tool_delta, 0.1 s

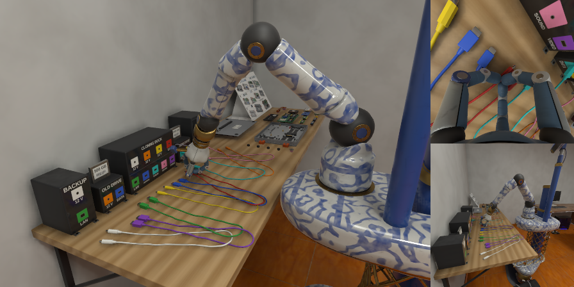R -113 475 991, -32 90 30, 28 -21 94, 4, tips 0 -11 132, 6 3 130, -10 7 132. Base. Camera 494, -1 34 94, 100 4 0

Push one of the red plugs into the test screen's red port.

R505503486500500500499t500502499i501501501m501498499 B500500500
